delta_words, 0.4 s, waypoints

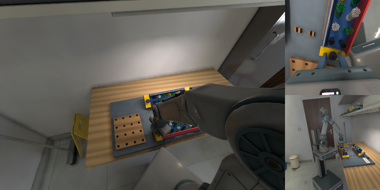R 84 598 229, 0 100 0, 55 0 -83, 35. Base. Head 40 50. Camera 670, 0 77 64, 100 0 0

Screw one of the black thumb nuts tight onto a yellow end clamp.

R left 1 up 1 tipaway 0 close 35 B500500500 E499500
